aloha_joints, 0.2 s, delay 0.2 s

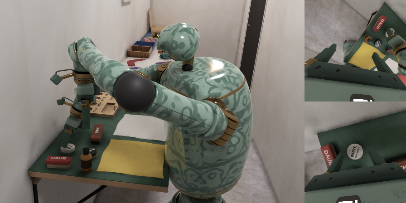R joints 89 36 -79 113 100 -120 133, 534 -157 64, 33 -11 -94, -33 -94 -1, 75. L joints 132 23 -95 97 155 -114 112, 471 65 260, 0 0 -100, 0 -100 0, 110. Torso joints 220. Base. Camera 494 976 674, -24 -90 -36, -97 23 6
[2.307, 0.393, -1.651, 1.695, 2.701, -1.994, 1.955, 1.00, 1.547, 0.636, -1.387, 1.979, 1.746, -2.094, 2.328, 0.68, 0.220, 0.000, 0.000, 0.000]

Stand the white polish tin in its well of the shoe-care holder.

[2.307, 0.393, -1.651, 1.694, 2.701, -1.994, 1.955, 1.00, 1.540, 0.638, -1.386, 1.979, 1.737, -2.089, 2.322, 0.68, 0.220, 0.000, 0.000, 0.000]
